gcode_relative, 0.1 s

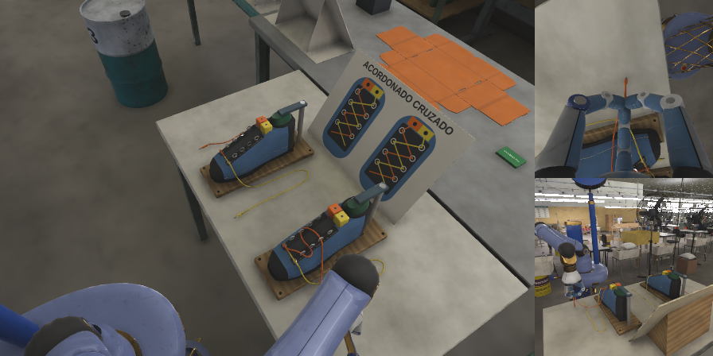R 497 -161 79, -1 0 -100, -64 77 1, 0, tips 0 -6 134, 7 5 134, -7 5 133. Base. Camera 279 -277 856, 31 53 -79, 86 -50 0

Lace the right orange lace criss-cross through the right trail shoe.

G91 G1 X12.9 Y-0.4 Z-9.6 A0.0 B0.0 C0.4 S0.0
